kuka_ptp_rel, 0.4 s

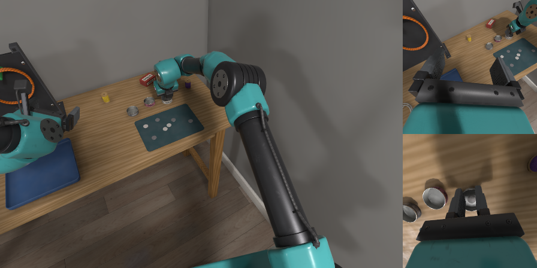R joints -7 70 53 152 -37 9, 855 -18 33, 42 9 -90, 22 -98 1, 23. L joints -3 12 137 2 -39 140, 558 284 273, 94 -14 -31, -24 -92 -30, 94. Camera 45 -16 697, 63 -13 -77, -21 -98 0

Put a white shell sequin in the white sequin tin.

R: PTP_REL {A1 -0.61, A2 -2.46, A3 1.29, A4 0.41, A5 -1.27, A6 -0.11}
R: GRIP(42.9)
